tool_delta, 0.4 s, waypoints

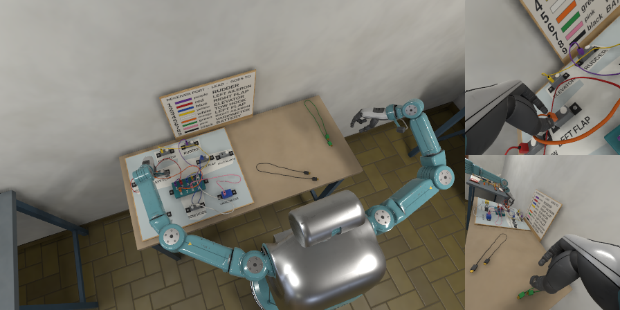R 525 1114 658, -28 95 -14, -85 -18 50, 15, tips 15 26 124, 15 68 126, 7 44 74. L -394 1277 529, 0 100 0, 33 0 -94, 4, tips 15 -32 124, 16 -60 125, 6 -44 74. Base. Camera 1356, -2 90 43, 100 2 0

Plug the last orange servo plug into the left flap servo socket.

R500500500500500500501t500499501i500500500m500500500 L500500504500500500496t500497500i500503500m500500501
